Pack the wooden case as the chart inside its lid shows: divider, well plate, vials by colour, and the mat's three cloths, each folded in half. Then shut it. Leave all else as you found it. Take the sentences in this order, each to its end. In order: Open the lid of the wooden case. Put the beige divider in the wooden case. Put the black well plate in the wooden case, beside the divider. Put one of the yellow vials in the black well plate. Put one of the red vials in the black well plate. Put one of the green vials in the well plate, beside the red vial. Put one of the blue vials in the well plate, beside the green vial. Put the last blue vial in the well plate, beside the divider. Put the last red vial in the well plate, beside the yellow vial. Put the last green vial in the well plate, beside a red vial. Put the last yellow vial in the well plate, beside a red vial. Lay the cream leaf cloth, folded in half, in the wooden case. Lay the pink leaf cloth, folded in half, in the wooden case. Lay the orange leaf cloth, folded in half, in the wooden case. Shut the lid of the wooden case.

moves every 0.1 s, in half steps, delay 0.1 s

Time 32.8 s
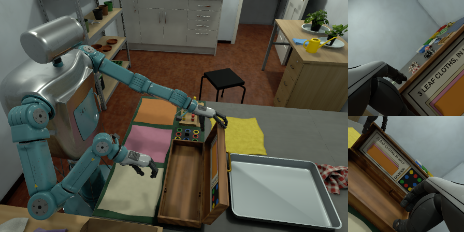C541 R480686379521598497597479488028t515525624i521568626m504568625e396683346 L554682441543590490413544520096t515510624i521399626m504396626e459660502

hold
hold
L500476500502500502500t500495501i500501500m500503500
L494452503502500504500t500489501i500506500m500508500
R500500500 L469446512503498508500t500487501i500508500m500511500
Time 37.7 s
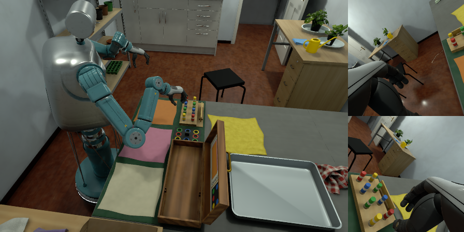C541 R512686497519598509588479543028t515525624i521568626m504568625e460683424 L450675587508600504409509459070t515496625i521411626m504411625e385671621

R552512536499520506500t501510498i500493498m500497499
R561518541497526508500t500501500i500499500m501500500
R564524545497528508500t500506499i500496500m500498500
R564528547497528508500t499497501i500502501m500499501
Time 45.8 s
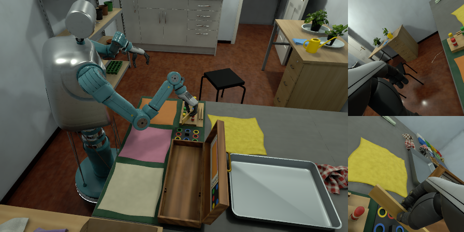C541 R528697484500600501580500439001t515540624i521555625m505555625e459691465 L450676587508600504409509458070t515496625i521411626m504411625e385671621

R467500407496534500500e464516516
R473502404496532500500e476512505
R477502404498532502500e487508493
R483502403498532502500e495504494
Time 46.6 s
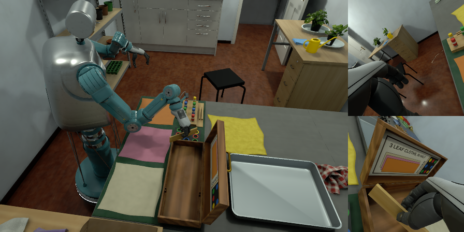C541 R518698444500600501544501410001t515540624i521555625m505555625e451696465 L450676587508600504409509458070t515496625i521411626m504411625e385671621

R489506405498530500500
R491506404498530500500
R491506402500528500500
R493506402500528500500
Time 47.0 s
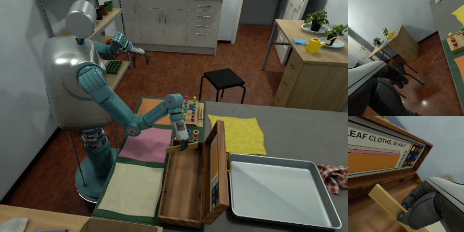C541 R516699424500600500523500403001t515540624i521555625m505555625e454695457 L450675587508600504409509458070t515496625i521411626m504411625e385671621

R493506404498526500500e519488474
R493508404498524500500e522486485
R495510404498522500500e530480499
R498520408498520500500e532478502
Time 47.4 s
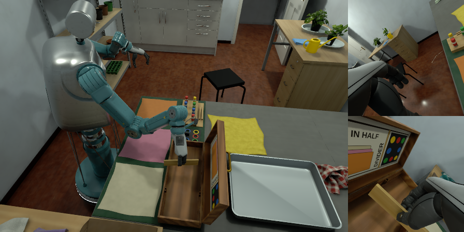C541 R515700403499600501504501400001t515540624i521555625m505555625e458692452 L450675587508600504409509458070t515496625i521411626m504411625e385671621

R504530413496516498500e522482485
R506532427494512499500e511490473
R506526447496508500500
R505516471496504500500
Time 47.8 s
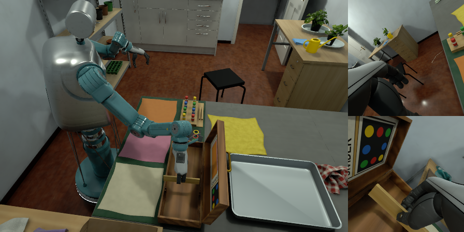C541 R515706385499600499491499400001t515540624i521555625m505555625e463688449 L450675587508600504409509459070t515496625i521411626m504411625e385671621

hold
hold
hold
R504506500498498498500
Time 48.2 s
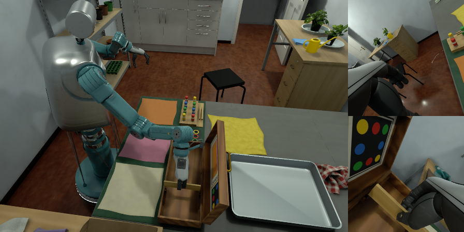C541 R516708381499600498489498401001t515540624i521555625m505555625e464688447 L450675587508600504409509458070t515496625i521411626m504411625e385671621

R506510499496498498500
R504510500
R502508500
R500506500500500498500
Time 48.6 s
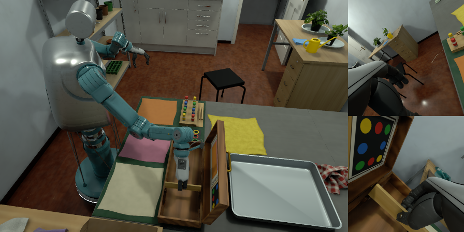C541 R516709381500600496490496401001t515540624i521555625m505555625e463689447 L450676587508600504409509458070t515496625i521411626m504411625e385671621

hold
hold
hold
R500502500500500502500
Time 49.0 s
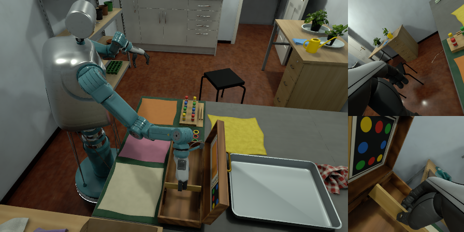C541 R516710381501600496490496401001t515540624i521555625m505555625e462689447 L450675587508600504409509458070t515496625i521411626m504411625e385671621

R500502502
R502502502
R502504500
R500506500
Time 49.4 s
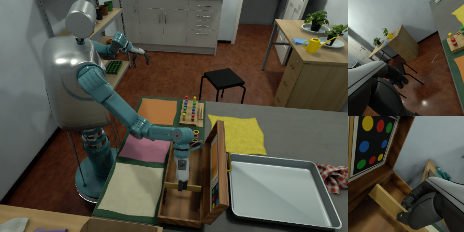C541 R517710381500600496490496401001t515540624i521555625m505555625e463689447 L450675587508600504409509458070t515496625i521411626m504411625e385671621

hold
R500504500
R500506500
R500506500
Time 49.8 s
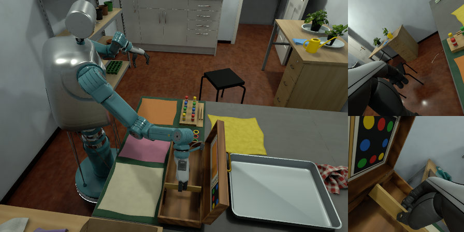C541 R517711381500600496490496401001t515540624i521555625m505555625e462689447 L450675587508600504409509458070t515496625i521411626m504411625e385671621

R500504500
R500504500t500515494
R500506500
R500508500
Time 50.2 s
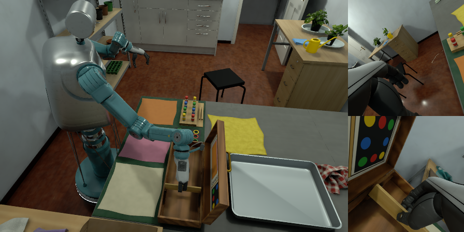C541 R517712381500600496490496401001t515540624i521555625m505555625e462689447 L450675587508600504409509458070t515496625i521411626m504411625e385671621

R500512500
R500500500
hold
hold
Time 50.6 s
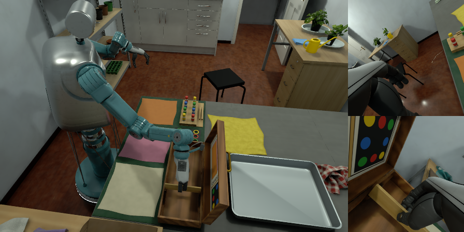C541 R517712381500600496490496401001t515539624i521555625m505555625e462689447 L450676587508600504409509458070t515496625i521411626m504411625e385671621

hold
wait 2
R500498500
R498496500
R498496498
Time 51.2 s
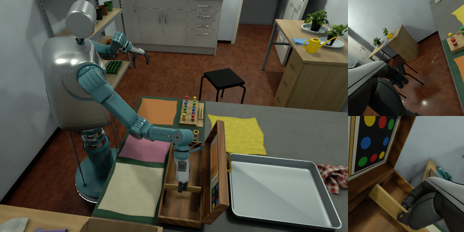C541 R517712381500600496490496401001t515539624i521555625m505555625e462689447 L450675587508600504409509458070t515496625i521411626m504411625e385671621

R500498496500502500500
R500500496
hold
hold
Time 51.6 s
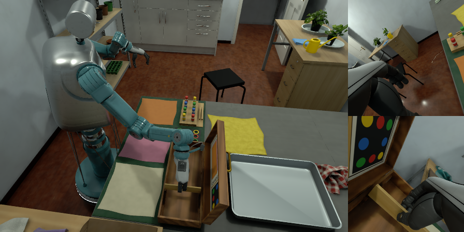C541 R516712380500600496489496401001t515539624i521555625m505555625e462689447 L450675587508600504409509458070t515496625i521411626m504411625e385671621

hold
R500502500
R502504500
R502504502
R500504502
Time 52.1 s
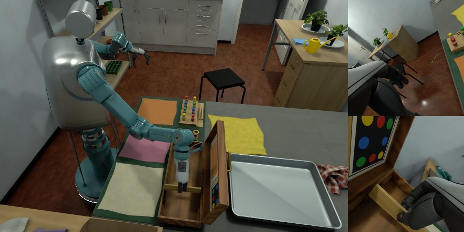C541 R516713380500600496489496401001t515539624i521555625m505555625e462689447 L450675587508600504409509458070t515496625i521411626m504411625e385671621

R500504500
R500506500
R500506500
hold
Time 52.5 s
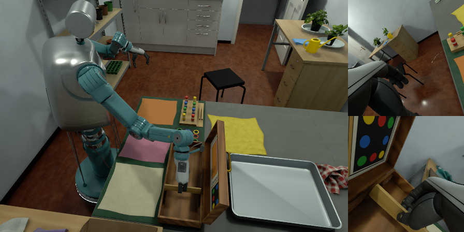C541 R516713380500600496489496401001t515539624i521555625m505555625e462689447 L450675587508600504409509458070t515496625i521411626m504411625e385671621

R500504500
R500506500
R500508500
R500510500
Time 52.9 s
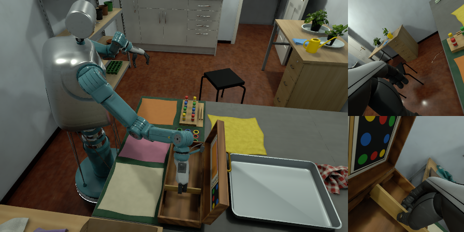C541 R516715380500600496489496401001t515539624i521555625m505555625e462689447 L450675587508600504409509458070t515496625i521411626m504411625e385671621

R500510500
R500508500
R500508500
R500510500
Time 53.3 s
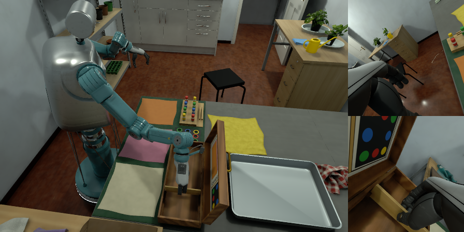C541 R516717380500600496489496401001t515539624i521555625m505555625e461690447 L450675587508600504409509458070t515496625i521411626m504411625e385671621

R500510500
R500508500
R500508500t501515494i500490496m500493496
R500510500
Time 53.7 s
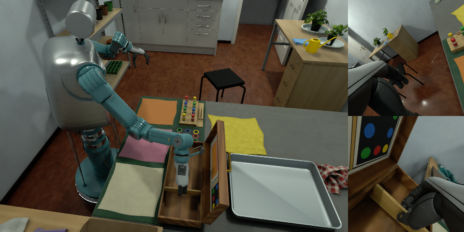C541 R516718380500600496489496401001t515539624i521555625m505555625e461690448 L450675587508600504409509458070t515496625i521411626m504411625e385671621

R500510500
R500508500
R500506500
R500504500
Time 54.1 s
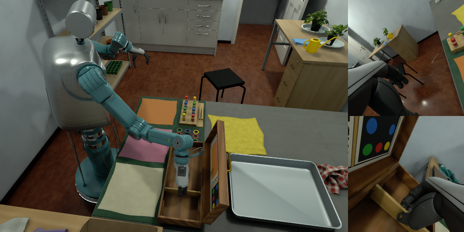C541 R516720380500600496489496401001t515539624i522555625m504555624e460691448 L450675587508600504409509458070t515496625i521411626m504411625e385671621

R500504500
R500506500
hold
R500504500
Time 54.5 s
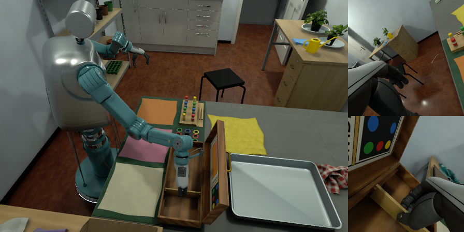C541 R517722380500600496489496401001t515539624i522555625m504555624e460691448 L450675587508600504409509458070t515496625i521411626m504411625e385671621

R500504500
R500506500
hold
R500500500
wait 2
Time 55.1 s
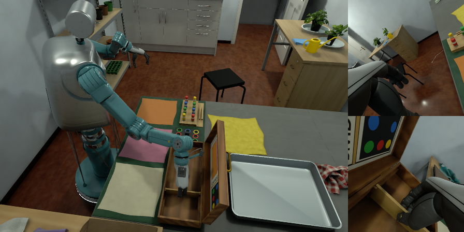C541 R517722380500600496489496401001t515539624i522555625m504555624e460691448 L450676587508600504409509458070t515496625i521411626m504411625e385671621

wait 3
Rt501513495i499492497m500495497
Rt500505499i499497499m500498499
Rt500499500i500501500m500501500
Rt500499500i500501500m500501500
Rt500498500i501502500m500502500
Rt500498500i500502500m500502500
Rt500495500i500505500m500505500
Rt500492500i500508500m500508500
Rt500493500i500507500
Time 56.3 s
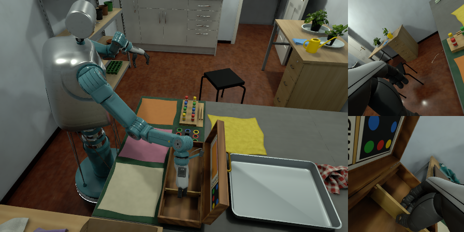C541 R517722380500600496489496401009t515535624i522559625m504559624e460691448 L450675587508600504409509458070t515496625i521411626m504411625e385671621

Rt500495500m500504501
Rm500502501
Ri499501500
hold
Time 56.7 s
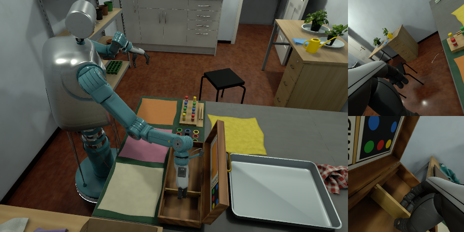C541 R517722380500600496489496401023t515528624i521566625m504566625e460691448 L450675587508600504409509458070t515496625i521411626m504411625e385671621

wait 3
R498474500t500498500i500502500m500502500
R496448504
R495432523m500502500
R493430545504502500500
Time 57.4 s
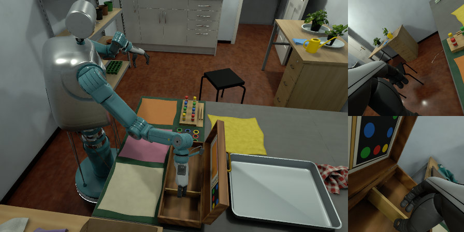C541 R516717381500600496489496401026t515527624i521568625m504567625e461690448 L450675587508600504409509458070t515496625i521411626m504411625e385671621

R494448571
R498472591504502502500
R503490598504502502500
R508496602
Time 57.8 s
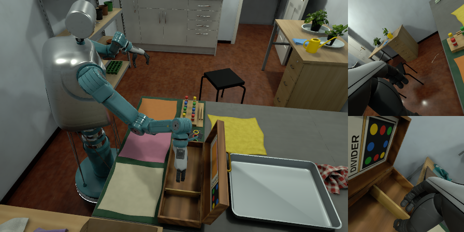C541 R515706394500600498488498401027t515526624i521568625m504568625e462690456 L450676587508600504409509458070t515496625i521411626m504411625e385671621

R510500602
R510502602502502502500
R510502602e490496550
R512500601e487502528
